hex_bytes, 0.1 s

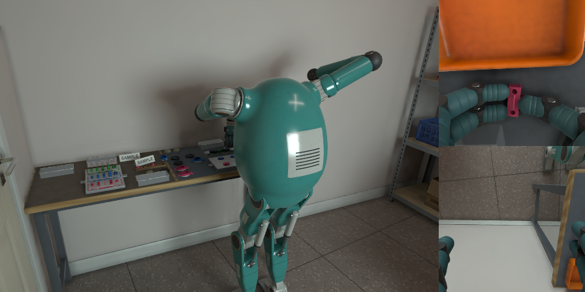R 523 501 1709, 1 100 1, -90 1 -44, 126, tips 0 -75 146, 12 74 147, -12 74 147. L 75 721 1779, -2 100 7, 26 8 -96, 9, tips 0 15 129, 12 -11 130, -12 -11 130. Base. Camera 722, 1 38 93, 100 -1 0

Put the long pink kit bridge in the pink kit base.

8008008008008008000008008008008008008008008008008017FF7C9800800800FFF800800800800800800800800800800800800
